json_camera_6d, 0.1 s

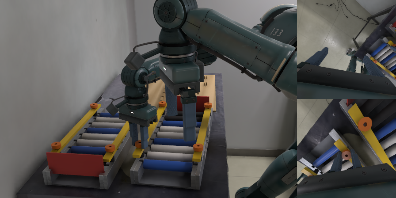R -26 131 1077, 6 94 35, -78 -18 60, 26. L 60 42 687, 7 94 34, -19 -33 93, 110. Base. Camera 590, -6 -94 -35
{"right": {"position": [-0.026, 0.131, 1.077], "rotation": [-0.627, 0.305, -0.717, -0.777, -0.176, 0.605], "gripper": 0.026}, "left": {"position": [0.060, 0.042, 0.687], "rotation": [-0.979, 0.129, -0.160, -0.194, -0.326, 0.925], "gripper": 0.110}, "base": [0.000, 0.000, 0.000]}

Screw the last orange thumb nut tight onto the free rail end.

{"right": {"position": [-0.025, 0.130, 1.077], "rotation": [-0.864, 0.225, -0.450, -0.499, -0.266, 0.825], "gripper": 0.019}, "left": {"position": [0.061, 0.042, 0.687], "rotation": [-0.979, 0.128, -0.160, -0.194, -0.326, 0.925], "gripper": 0.110}, "base": [0.000, 0.000, 0.000]}
